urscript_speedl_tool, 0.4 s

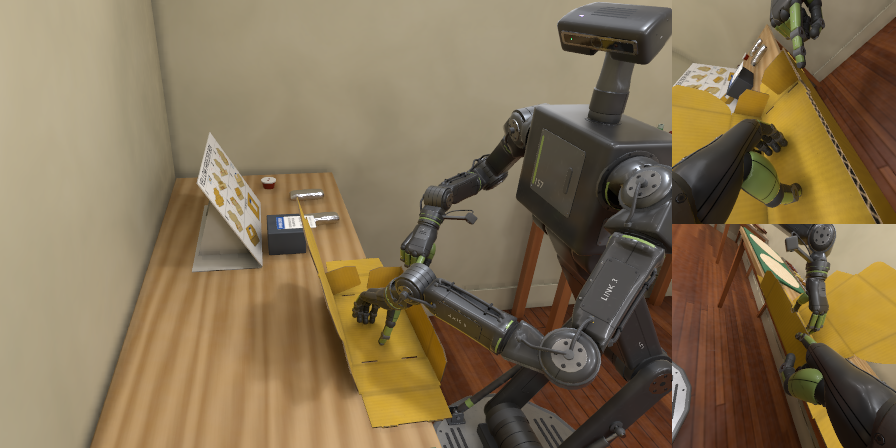R 237 742 1106, -7 99 -12, -50 -14 -85, 0, tips 31 81 90, 27 144 96, 5 40 64, -10 37 59, -21 38 54. L 110 747 900, -21 98 -5, 32 2 -95, 58, tips 15 -11 124, 21 -84 125, 4 -83 125, -12 -84 122, -28 -86 109. Base. Camera 1565, 1 47 88, 100 -2 0

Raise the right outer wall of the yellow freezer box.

speedl(in_tool([-0.005, -0.060, 0.005, 0.00, 0.00, 0.00]), a=5) # right
rq_move(255) # right
set_thumb([0.000, 0.000, 0.000]) # right
set_index([0.001, -0.003, 0.004]) # right
set_middle([0.000, 0.000, 0.000]) # right
set_ring([0.000, 0.000, 0.000]) # right
set_little([0.000, 0.000, 0.000]) # right
speedl(in_tool([0.000, 0.000, 0.000, 0.00, 0.00, 0.00]), a=5) # left
rq_move(90) # left
set_thumb([0.002, 0.003, -0.002]) # left
set_index([0.000, 0.002, 0.002]) # left
set_middle([0.000, 0.000, 0.000]) # left
set_ring([0.000, 0.000, 0.000]) # left
set_little([0.000, 0.000, 0.000]) # left
set_base([0.000, 0.000, 0.000])
